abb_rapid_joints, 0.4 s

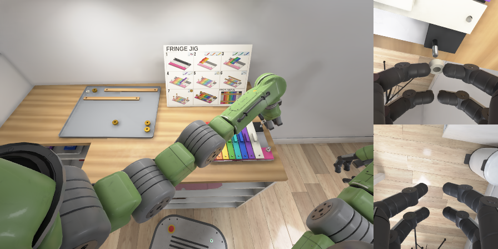R joints 40 -5 90 32 112 157 47, 423 -485 94, 0 0 -100, 91 42 0, 18, tips 18 -17 147, 18 17 146, -18 17 146, -18 -17 146. L joints -36 44 36 21 36 -92 -87, 624 -239 71, 23 -35 -91, 86 50 3, 13, tips 19 15 130, 18 -14 130, -18 -9 129, -18 10 129. Torso joints 608. Base. Camera 105 15 646, 58 14 -81, 24 -97 0
T_ROB_R: MoveAbsJ [39.9,-5.5,89.6,32.0,111.8,157.1,46.9], vmax, fine, tool0;
T_ROB_R: g_MoveTo 18.1;
T_ROB_R: Set_thumb [18.4,-17.1,146.6];
T_ROB_R: Set_index [18.4,17.0,146.3];
T_ROB_R: Set_middle [-18.4,17.0,146.3];
T_ROB_R: Set_ring [-18.4,-17.0,146.4];
T_ROB_L: MoveAbsJ [-35.7,43.7,36.5,20.5,36.1,-92.2,-87.1], vmax, fine, tool0;
T_ROB_L: g_MoveTo 12.7;
T_ROB_L: Set_thumb [18.5,14.9,130.5];
T_ROB_L: Set_index [18.4,-13.7,130.5];
T_ROB_L: Set_middle [-18.4,-9.2,128.7];
T_ROB_L: Set_ring [-18.4,10.3,128.8];
Set_torso [608.0];
Set_base [0.0,0.0,0.0];

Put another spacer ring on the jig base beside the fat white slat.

T_ROB_R: MoveAbsJ [39.9,-5.5,89.5,32.0,111.8,157.1,47.0], vmax, fine, tool0;
T_ROB_R: g_MoveTo 18.2;
T_ROB_R: Set_index [18.4,17.3,146.4];
T_ROB_R: Set_middle [-18.4,17.3,146.4];
T_ROB_R: Set_ring [-18.4,-17.3,146.5];
T_ROB_L: MoveAbsJ [-37.2,41.7,34.4,22.4,30.4,-87.9,-88.4], vmax, fine, tool0;
T_ROB_L: g_MoveTo 0.1;
T_ROB_L: Set_thumb [18.5,11.9,128.7];
T_ROB_L: Set_index [18.4,-8.9,128.5];
T_ROB_L: Set_middle [-18.4,-9.3,128.6];
T_ROB_L: Set_ring [-18.4,10.4,128.7];
Set_base [-0.1,0.0,0.0];
